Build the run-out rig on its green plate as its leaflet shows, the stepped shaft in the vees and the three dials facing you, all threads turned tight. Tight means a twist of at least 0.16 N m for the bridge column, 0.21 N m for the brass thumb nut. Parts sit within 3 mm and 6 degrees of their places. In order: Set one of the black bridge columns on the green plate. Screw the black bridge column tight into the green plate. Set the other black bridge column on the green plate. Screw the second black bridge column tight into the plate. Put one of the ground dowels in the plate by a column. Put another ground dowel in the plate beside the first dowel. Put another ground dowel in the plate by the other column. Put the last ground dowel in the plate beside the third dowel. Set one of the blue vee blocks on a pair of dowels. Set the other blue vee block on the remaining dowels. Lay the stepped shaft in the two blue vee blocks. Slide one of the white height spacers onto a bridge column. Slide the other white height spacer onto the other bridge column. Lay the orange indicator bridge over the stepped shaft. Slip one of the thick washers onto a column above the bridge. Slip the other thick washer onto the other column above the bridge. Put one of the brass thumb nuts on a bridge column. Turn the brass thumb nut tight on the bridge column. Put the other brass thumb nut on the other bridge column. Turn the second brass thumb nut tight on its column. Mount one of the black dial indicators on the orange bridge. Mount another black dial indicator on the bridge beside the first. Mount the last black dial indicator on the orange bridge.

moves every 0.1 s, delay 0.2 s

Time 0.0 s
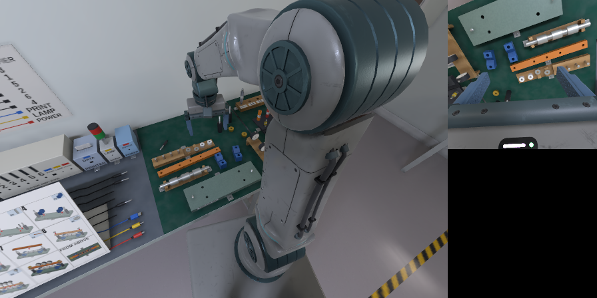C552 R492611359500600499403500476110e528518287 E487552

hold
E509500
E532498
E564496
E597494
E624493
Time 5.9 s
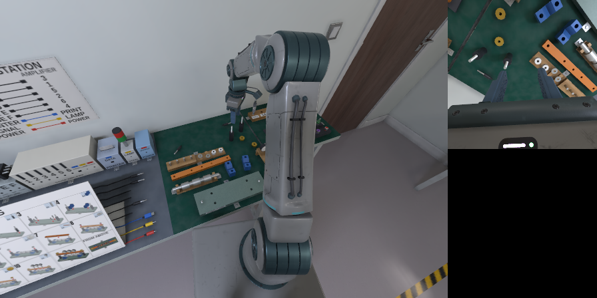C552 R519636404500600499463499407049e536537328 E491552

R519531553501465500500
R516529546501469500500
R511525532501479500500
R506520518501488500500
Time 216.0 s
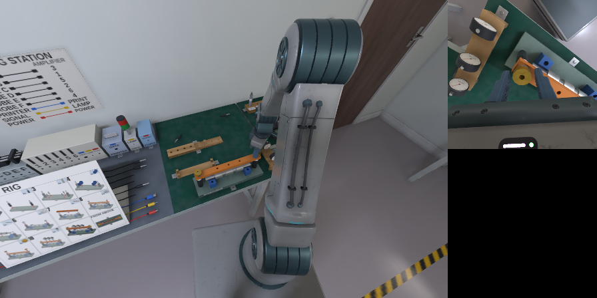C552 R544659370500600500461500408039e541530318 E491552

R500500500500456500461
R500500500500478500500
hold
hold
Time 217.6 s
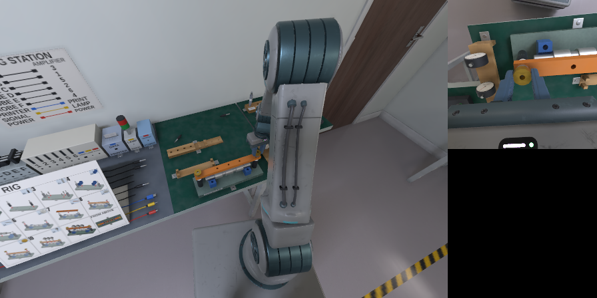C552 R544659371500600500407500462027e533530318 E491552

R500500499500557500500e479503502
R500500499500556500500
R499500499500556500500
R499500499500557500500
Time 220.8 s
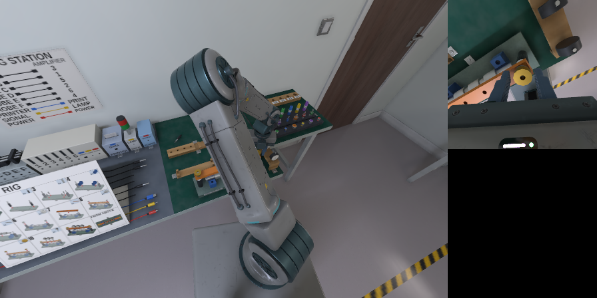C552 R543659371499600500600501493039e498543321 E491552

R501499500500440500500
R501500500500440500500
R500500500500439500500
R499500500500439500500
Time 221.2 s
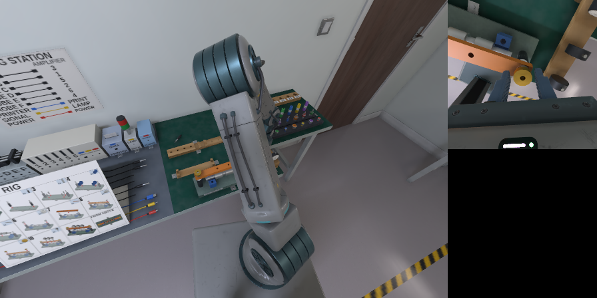C552 R543659371499600500559501580039e508537320 E491552

R500499500500440500500
R500499500499440500500e518495499
R500500500499440500500
R500500500500440500500
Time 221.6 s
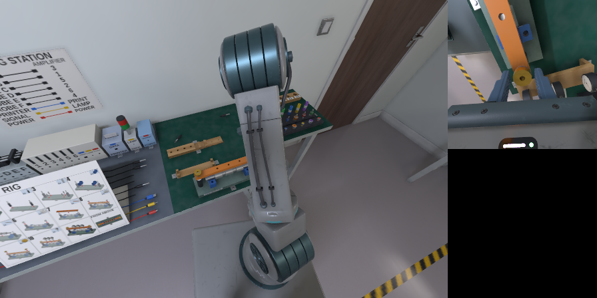C552 R543659371500600500474500597039e519533319 E491552

R501500500500440500500
R500500500500440500500
R499500501500440500500
R500500500500440500500
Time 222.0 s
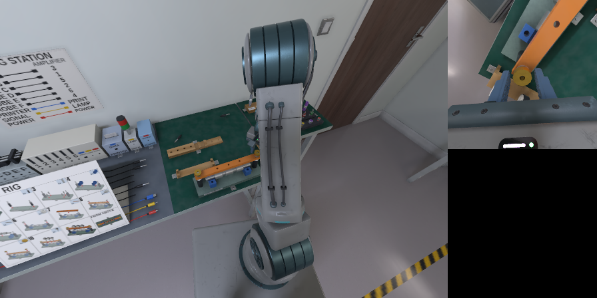C552 R544659370500600500408500540039e527531319 E491552

R500500499500440500500
R500499499500440500500e515499499
R500499500500440500500
R500500501500440500500
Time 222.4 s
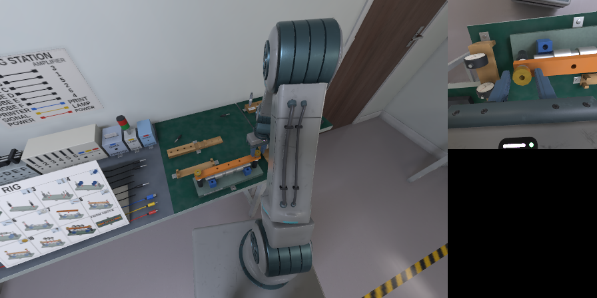C552 R544659370500600500412500453039e535530318 E491552

R501500500500440500500
R500500500500440500500
R500500500500440500500
R500500500500439500500
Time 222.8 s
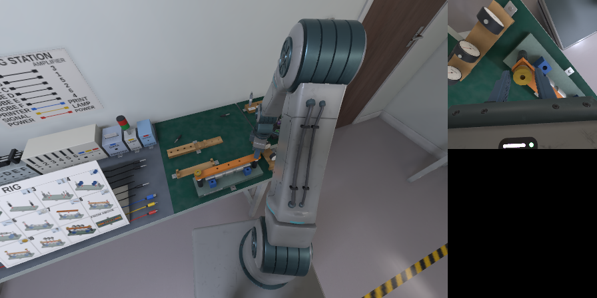C552 R544659370500600500481500402039e542530318 E491552

R500500499500444500461e513502499
R500500499500465500500
R499500500500487500500
hold
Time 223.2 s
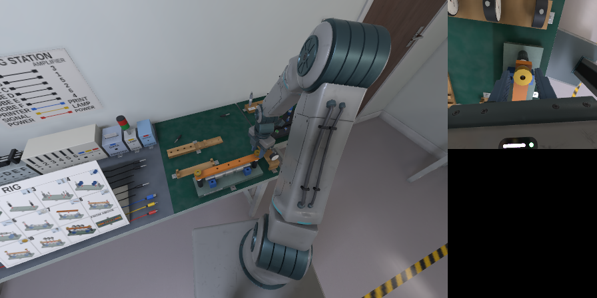C552 R544659370500600500563500423039e549530317 E491552

R500500500500504500500
R500500500500525500500
R500500500500548500500
R500500500500559500500
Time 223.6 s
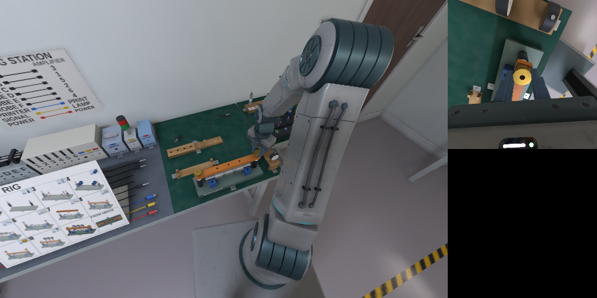C552 R544659370500600499570500429027e550530317 E491552

R500500500500560500500
R500500500500560500500
R500500500500560500500
R500500500500560500500
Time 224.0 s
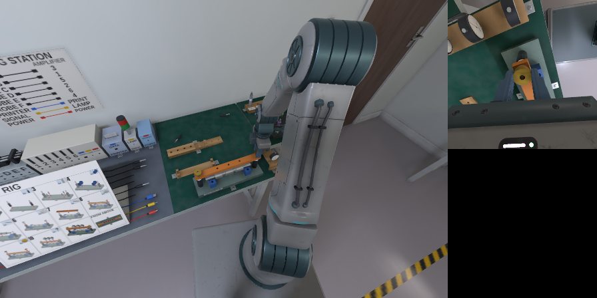C552 R544659370500600500500500400027e543530318 E491552

R500500500500560500500
R500500500500561500500
R500500500500561500500
R500500500500560500500
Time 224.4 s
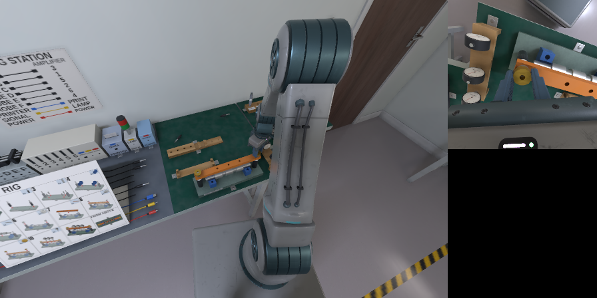C552 R544659370500600500422500438027e536530318 E491552

R500500500500560500500
R500500500500560500500
R500500499500560500500
R500500499500560500500e478505502
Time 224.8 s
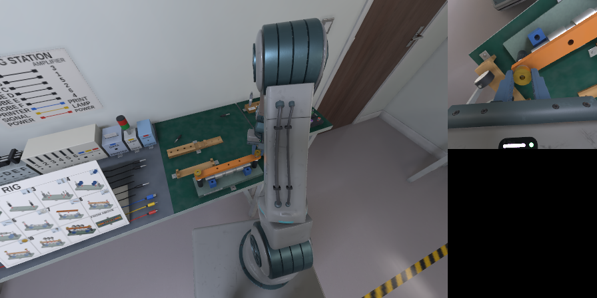C552 R544659371500600500403500522027e529531319 E491552

R499500500500560500500
R499500500500560500500
R499500500500560500500
R499500500500560500500
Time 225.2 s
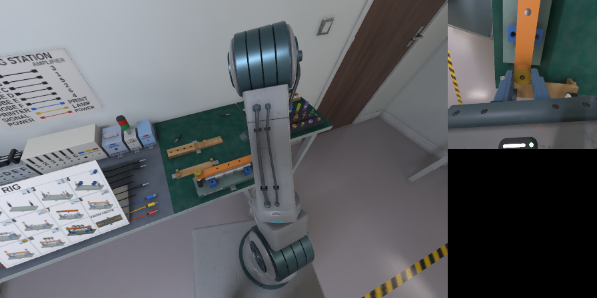C552 R543659370500600500456500590027e520533319 E491552

R499500500500560500500
R499500500500560500500
R500500500500560500500
R500500500500560500500
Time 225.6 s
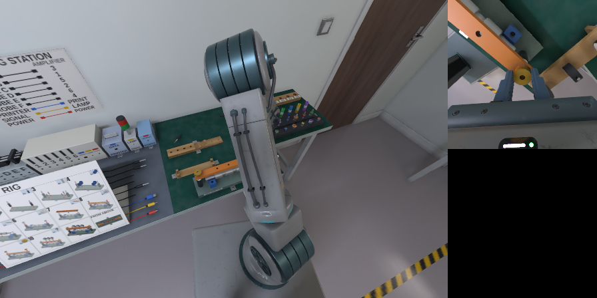C552 R543659371499600499532501595027e510536320 E491552

R500500500500561500500
R500500500500561500500
R500500500500560500500
R500500500500560500500e473521504
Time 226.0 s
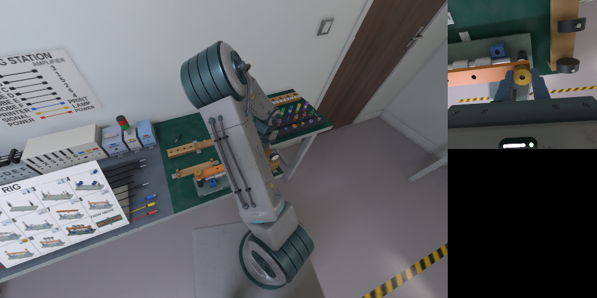C552 R543659370499600500597501523027e500541321 E491552

R500500500500556500500
R500500500500535500500
R500500500500513500500
hold
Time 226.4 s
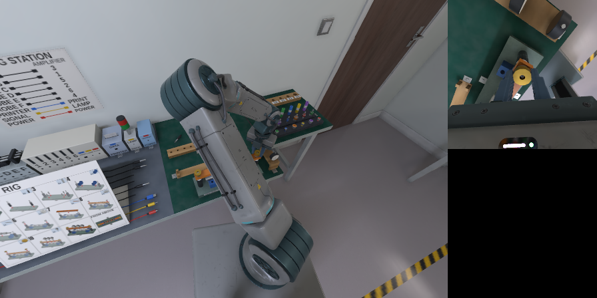C552 R543659370498600500580501440027e490549323 E491552

hold
R500500500500500500512
hold
hold
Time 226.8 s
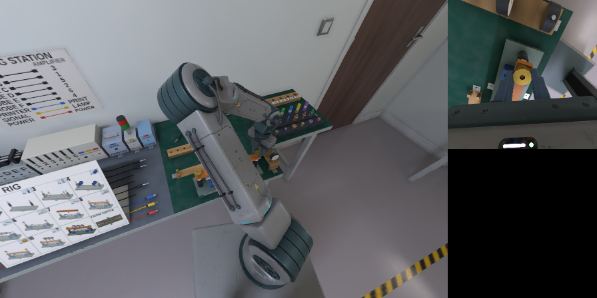C552 R543659371498600500573501431027e489550323 E491552

hold
R500500500500496500500
R500500500500475500500
R501500500500452500500
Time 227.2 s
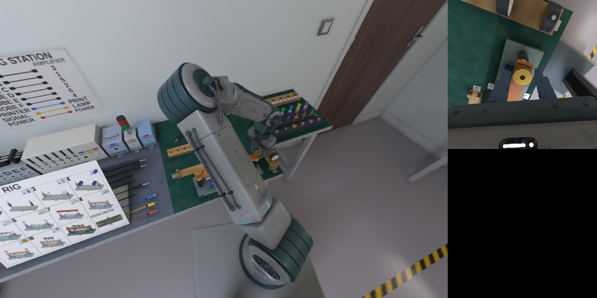C552 R543659371498600500573501432039e489550323 E491552

R501500500500442500500
R500500500500440500500
R499500500500439500500
R500499500500439500500
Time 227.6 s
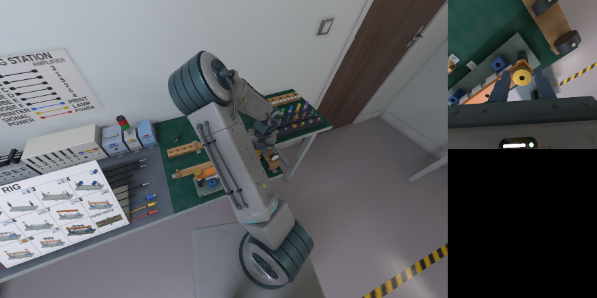C552 R543660371498600500598502482039e495545322 E491552

R500499500500440500500e522487497
R500500500500440500500
R500500500500440500500
R501500500500440501500
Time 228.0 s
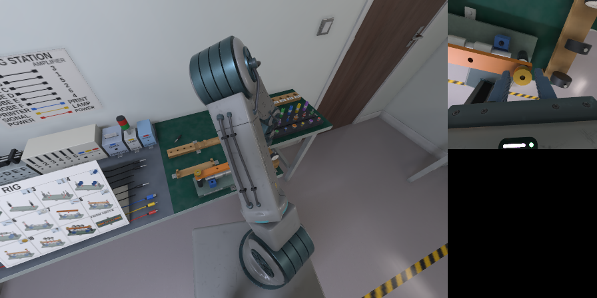C552 R543659371499600499567501574039e506539321 E491552

R500500500500440501500
R500500500500440500500
R500499500500440500500
R500499500500440500500e518495497
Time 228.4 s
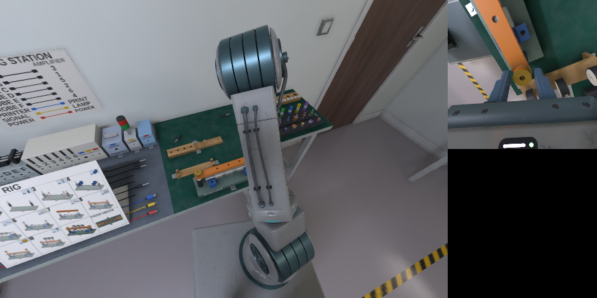C552 R543660371499600500495500600039e516534320 E491552

R500500500500440500500
R500500500500439500500
R500500500500440500500
R500500500500440500500
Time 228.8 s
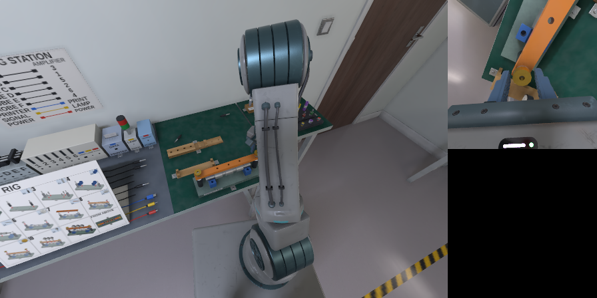C552 R543659371500600500413500549039e525532319 E491552

R500500500500440500500
R500500500500440500500
R500499500500440500500
R500499500500440500500e514499499
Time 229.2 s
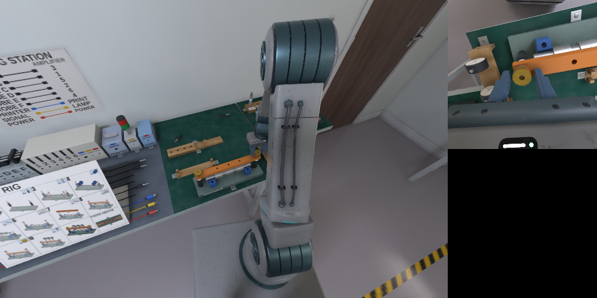C552 R544659371500600500407500463039e533530318 E491552

R500500500500440500500
R500500500500440500500
R500500500500440500500
R500500500500439500500
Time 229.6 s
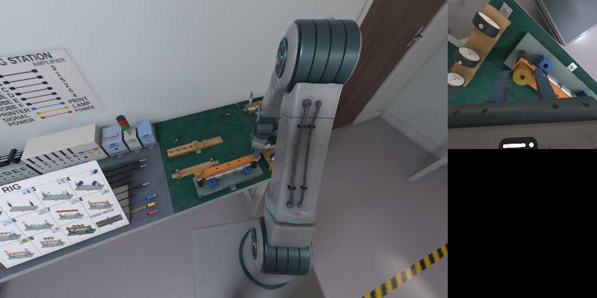C552 R544659370500600500471500404039e540530318 E491552

R500500500500439500500
R500500500500444500461
R500500499500465500500
hold
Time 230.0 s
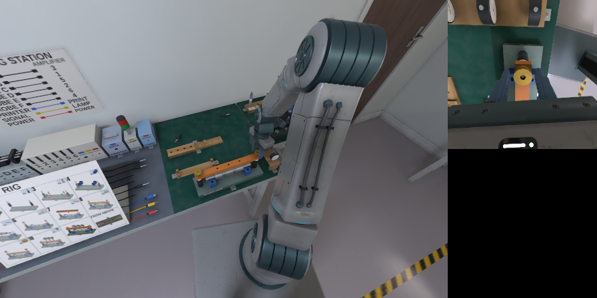C552 R544659371500600500557500418037e548530318 E491552

hold
R500500500500504500500
R500500500500525500500
R500500500500548500500
